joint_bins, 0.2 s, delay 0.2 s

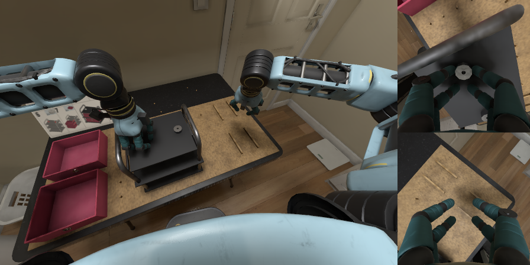R joints 102 61 -98 123 71 -94 -170, 471 -271 207, 33 -27 -91, -64 -77 0, 30, tips 18 -23 131, 19 23 131, -19 23 131, -19 -23 131. L joints 110 44 -98 122 106 -88 -118, 372 114 228, 0 0 -100, 96 -27 0, 26, tips 19 21 131, 19 -21 131, -19 -15 129, -19 14 129. Torso joints 633. Base. Camera 124 -14 583, 56 -11 -82, -19 -98 0

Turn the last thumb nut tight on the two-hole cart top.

128 128 128 128 128 128 128 68 128 128 128 128 128 128 128 128 128 128 128 128 134 128 120 125 129 132 205 80 128 129 128 128 128 128 128 128 128 128 128 128 129 128 128 128
